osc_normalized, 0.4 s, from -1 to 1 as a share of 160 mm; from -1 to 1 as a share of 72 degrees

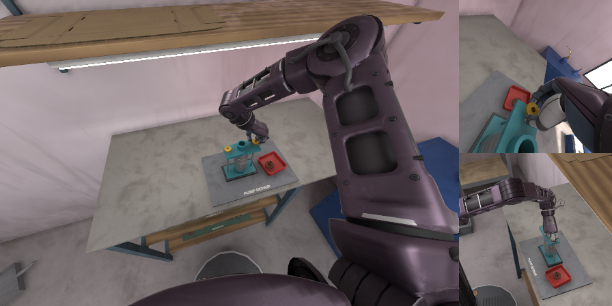R 513 -160 1092, 0 0 -100, 1 -100 0, 20, tips 13 22 104, 20 54 105, 5 55 106, -8 35 47, -18 35 43. Base. Head -7 52. Camera 127 -12 1525, 62 -7 -78, -12 -99 0

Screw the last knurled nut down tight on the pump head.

[0.000, 0.000, 0.000, -0.001, -0.001, 0.018, 0.40, -0.015, -0.104, 0.021, 0.010, 0.075, 0.019, 0.001, 0.072, 0.025, 0.000, 0.000, 0.000, 0.000, 0.000, 0.000, 0.000, 0.000, 0.000, 0.000, 0.000]
